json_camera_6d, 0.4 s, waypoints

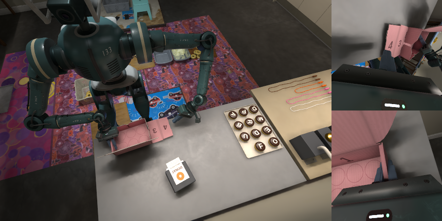R -303 219 936, 26 90 35, -95 31 -9, 9. L 54 63 974, -64 57 50, -70 -18 -69, 0. Base. Camera 946, -2 -48 -88
{"right": {"position": [-0.303, 0.219, 0.936], "rotation": [0.184, 0.307, -0.934, -0.948, 0.307, -0.086], "gripper": 0.009}, "left": {"position": [0.054, 0.063, 0.974], "rotation": [0.304, 0.798, -0.521, -0.702, -0.183, -0.689], "gripper": 0.000}, "base": [0.000, 0.000, 0.000]}

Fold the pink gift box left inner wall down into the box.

{"right": {"position": [-0.308, 0.220, 0.935], "rotation": [0.072, 0.356, -0.932, -0.924, 0.375, 0.072], "gripper": 0.001}, "left": {"position": [0.042, 0.069, 0.976], "rotation": [0.303, 0.798, -0.521, -0.702, -0.183, -0.689], "gripper": 0.000}, "base": [0.000, 0.000, 0.000]}
